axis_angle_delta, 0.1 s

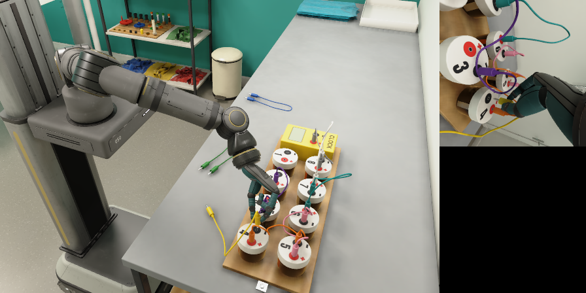R 651 -177 122, 0 -63 -77, 100 0 0, 2, tips 15 30 105, 13 50 105, 6 37 54. Base. Camera 768 -670 730, -30 71 -63, 92 38 -1

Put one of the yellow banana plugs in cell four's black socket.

position: 0.0 0.0 -0.3; rotation: 0.06 1.00 0.00 1.1; gripper: 0.0; thumb: 0.0 0.7 -0.2; index: 0.1 -0.8 -0.3; middle: 0.0 0.0 0.0
base: 0.0 0.0 0.0
